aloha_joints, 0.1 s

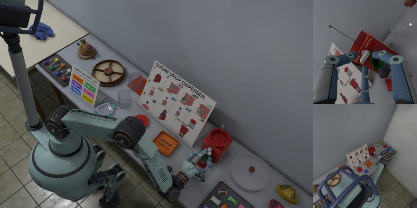R joints 74 60 87 112 92 31, 349 -549 98, 100 -2 4, 4 -3 -100, 42, tips 0 -29 147, 25 14 146, -25 15 147. Torso joints 180. Base. Camera -263 -798 1324, 44 41 -80, 69 -72 1
[1.285, 1.041, 1.511, 1.953, 1.597, 0.535, 0.29, 0.000, -0.029, 0.147, 0.025, 0.014, 0.146, -0.025, 0.015, 0.147, 0.180, 0.000, 0.000, 0.000]

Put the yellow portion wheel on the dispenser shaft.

[1.334, 1.001, 1.556, 1.913, 1.625, 0.540, 0.29, 0.000, -0.029, 0.147, 0.025, 0.014, 0.146, -0.025, 0.015, 0.147, 0.180, 0.000, 0.000, 0.000]
